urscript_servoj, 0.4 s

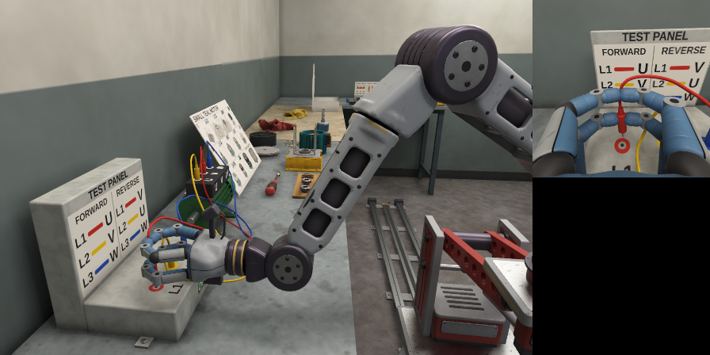R joints 70 51 98 23 -61 78, 513 -799 133, 0 -100 0, -100 0 0, 0, tips 18 -6 131, 18 5 130, -18 11 129, -18 -11 129. Torso joints 318. Base. Camera 1052 -494 458, -93 -16 -32, -16 99 -1
servoj([1.2171, 0.8910, 1.7051, 0.4045, -1.0621, 1.3622])
rq_move(255)
set_thumb([0.018, -0.006, 0.131])
set_index([0.018, 0.005, 0.130])
set_middle([-0.018, 0.011, 0.129])
set_ring([-0.018, -0.011, 0.129])
set_torso([0.318])
set_base([0.000, 0.000, 0.0000])

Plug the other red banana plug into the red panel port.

servoj([1.2174, 0.8904, 1.7060, 0.4037, -1.0619, 1.3635])
set_thumb([0.019, 0.011, 0.116])
set_index([0.018, -0.021, 0.108])
set_middle([-0.018, -0.014, 0.112])
set_ring([-0.018, 0.015, 0.110])
